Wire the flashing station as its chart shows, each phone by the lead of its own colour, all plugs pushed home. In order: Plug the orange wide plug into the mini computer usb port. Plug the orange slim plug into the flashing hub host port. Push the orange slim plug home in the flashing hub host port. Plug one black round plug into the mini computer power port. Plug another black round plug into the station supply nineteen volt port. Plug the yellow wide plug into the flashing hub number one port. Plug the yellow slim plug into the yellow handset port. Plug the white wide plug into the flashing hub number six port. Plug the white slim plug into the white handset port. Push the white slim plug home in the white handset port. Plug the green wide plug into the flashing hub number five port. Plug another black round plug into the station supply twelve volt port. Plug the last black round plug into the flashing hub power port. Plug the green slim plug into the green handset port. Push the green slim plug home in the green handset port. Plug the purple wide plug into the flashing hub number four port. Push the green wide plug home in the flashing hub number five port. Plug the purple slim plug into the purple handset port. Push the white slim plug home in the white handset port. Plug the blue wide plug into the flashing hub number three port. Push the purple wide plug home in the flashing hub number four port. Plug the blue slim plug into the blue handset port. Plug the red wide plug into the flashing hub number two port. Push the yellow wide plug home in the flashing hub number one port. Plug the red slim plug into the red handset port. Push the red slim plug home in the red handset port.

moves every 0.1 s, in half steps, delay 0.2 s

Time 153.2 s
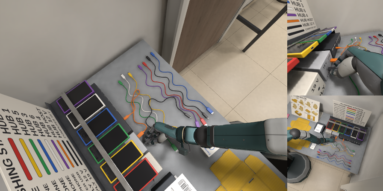C571 R495670250436560452443505582000t512538624i516557627m506545563e587562247

R490502482
R489502481500496500500
R489502481
R488500482
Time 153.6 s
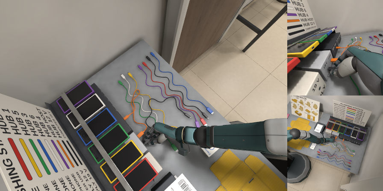C571 R495671250436560452443505582000t511539624i516557627m506545563e587562247

R491502484
R491502484t510529486
R491502484t508530486
hold
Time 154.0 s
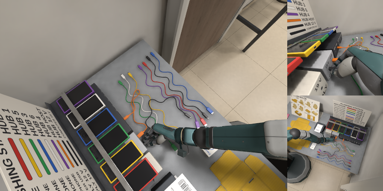C571 R494670249437560451442505582000t510539624i516558627m506545563e587563246

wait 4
R494502489
R498500492
R501500497500500500500
R502498499
R502498499
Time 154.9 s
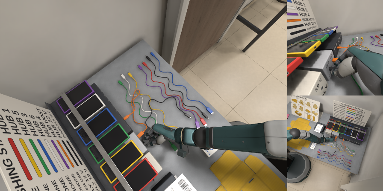C571 R494670248437560451442505582000t510540624i516558627m506545563e587562246

Rt506523490i505473488
Rt502508497i501490497
R498500496t500499500i500501500
Rt500497500i500503500
R499500498t501495500i500505500
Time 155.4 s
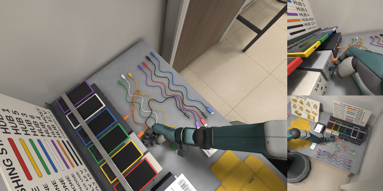C571 R494670249436560451443505582000t510539624i516558627m506545563e587562247

Rt503493500i499505498m500498503
Rt504495500i499503498m500498505
Rt504498501i500500499m500499507
hold
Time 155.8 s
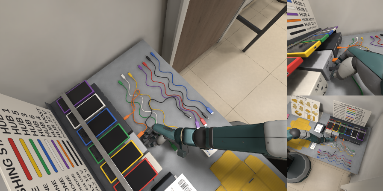C571 R494670248437560451442505582003t510535624i516562627m506545563e587562247

R501498502500500500500i500498500m500500503
R505488504m500500502
R508474507t501497500i500501500m500500502
R516460512500502500500m500500502
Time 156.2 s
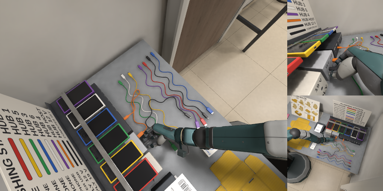C571 R494670249437560451443505582006t514532625i515563626m506543570e587562247

R522452515502502499500m500500502
R531446515512496498500m500500502
R537446509523488496500m500501502
R538454499536478494500
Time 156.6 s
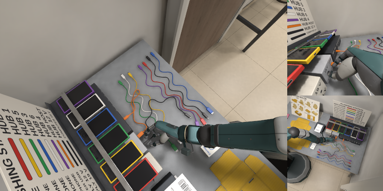C571 R496664251436560452443505582008t515530625i516564626m506543572e587554248

R538466490545472491500
R536474487550468491500
R535480485550466491500
R536486482550466491500
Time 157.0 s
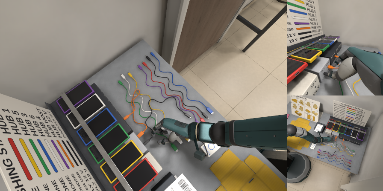C571 R505654252444573460433489574010t515529625i516564626m507544574e590540249

R536490482550466491500
R537494484550466491500
R535496485548466492500
R537498484548464492500
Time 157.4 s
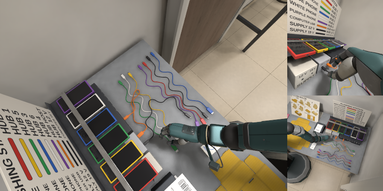C571 R513651250457587478417471548010t515529625i516564626m507544574e592533247

R537496484548464492500
R539494483548464492500
R539492483548464492500
R539494483548464492500
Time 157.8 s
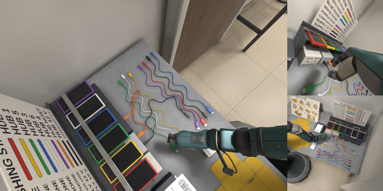C571 R521651248465594500407465515010t515529625i516564626m507544574e593528245

R538492486547464495500
R540494485547464495500
R540492485547462495500
R541494487547462495500
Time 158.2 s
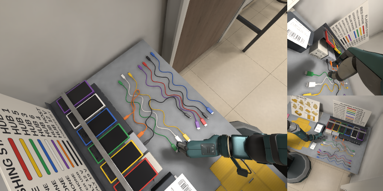C571 R528650246467592520406470484010t515529625i516564626m506544574e595523242

R541494487547462495500
R541494487546462497500
R540494490544464497500
R527496494529478498500
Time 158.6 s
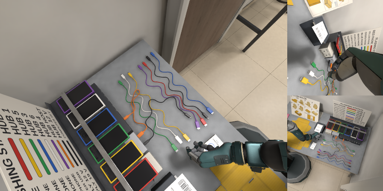C571 R537648244460581543416487448010t515529625i516564626m507544574e597520239

hold
hold
hold
B503500501
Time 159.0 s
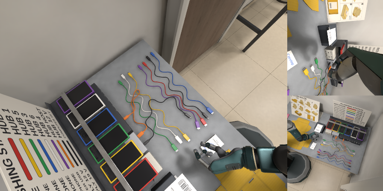C571 R542646243453572552426500433010t515529625i516564626m506544574e598518237

R500500500500500500500 B513500502
B528500503
B543500503
B554500504
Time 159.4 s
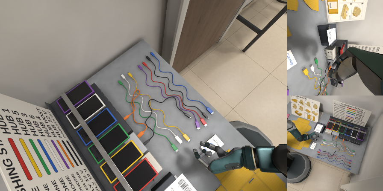C571 R542646243453572552426500433010t515529625i516564626m507544574e597518238

B560500505
B563500507
B561500507
B555500506
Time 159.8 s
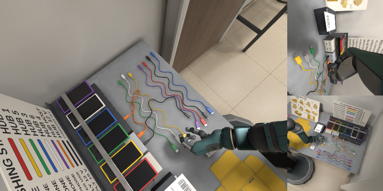C571 R527646258453572551427500432010t515529625i516564626m507544574e583518253

B545500505
B532500503
B517500502
hold
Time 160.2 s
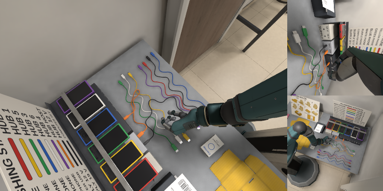C571 R512647273452572550428500431010t515529625i516564626m506544574e569518269

hold
hold
hold
R521512509484514493500
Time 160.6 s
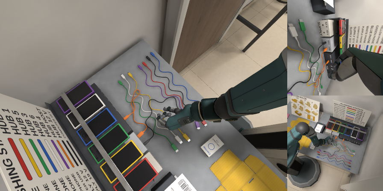C571 R510646275452572550428500430010t515529625i516564626m507544574e566518272

R546522513469530485500
R558522518461538483500
R557516521461540483500
R557508521463540482500
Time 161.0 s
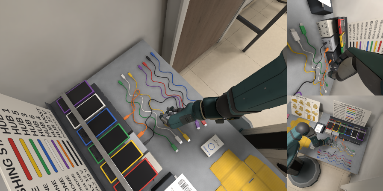C571 R514649277460579546422497438010t515529625i516564626m506544574e566518273

R556504519464542484500
R556520519465544485500
R555546522466544484500
R555574522469546485500
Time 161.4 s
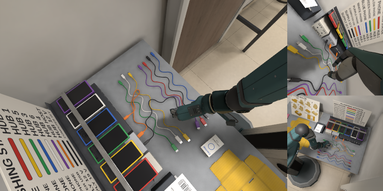C571 R527652280482593531407493464010t515529625i516564626m506544574e568515277

R550582520470542487500
R535558513482528492500
R515522506
R504502503
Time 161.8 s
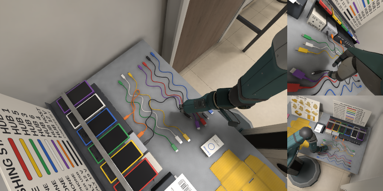C571 R539665283498599512400499496010t515529625i516564626m506544574e563524282

R501500502500500500500
hold
hold
hold
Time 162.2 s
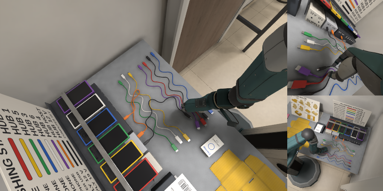C571 R541668284500600509400500501010t515529625i516564626m506544574e562527283

R502502495512484505500
R503506489524468510500
R504510486529460511500
R504510486530460513500
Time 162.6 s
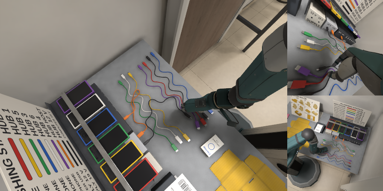C571 R540668283498599511400499497010t515529625i516564626m506544574e562528283

R507510487530462513500
R507510487533462514500
R504510486533462514500
R506512485533464514500
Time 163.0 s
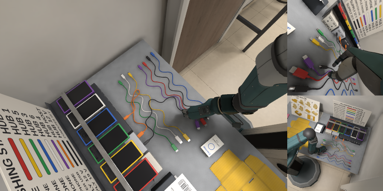C571 R541670282484594530405494469010t515529625i516564626m506544574e559534280

R507512487533466514500
R508512489533466514500
R504514491528472514500
R502516492522480511500
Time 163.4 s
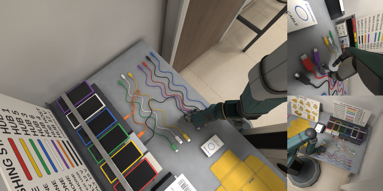C571 R541671280466583544417496445010t515529625i516564626m506544574e557542276

R503516496513488507500
R502516499
R500516500
R500516500t500506500i500494500
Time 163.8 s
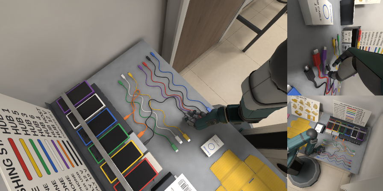C571 R541674278453572551427500432010t515529625i516564626m506544574e555550273

R500510500
Rt500506500i500494500
Rt500506500i501493500
Rt500506500i501493500
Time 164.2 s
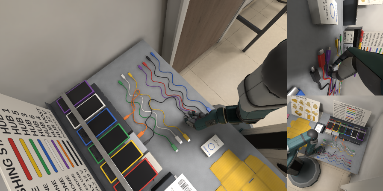C571 R541677278452572551427500432005t515532625i515560626m506544574e555553273

Rt500502499i500496499
Rt501506498i501493497m500500498
Rt501507497i501492496m500500497
Rt501507498i501496498
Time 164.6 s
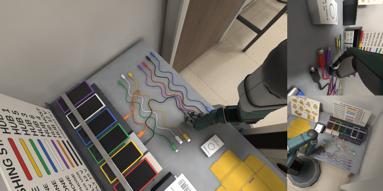C571 R541677278452572551427500432001t515535626i516558627m506544574e555553273

Rt501505498m500500497
Ri501495498m500500497
Rm500500497
hold
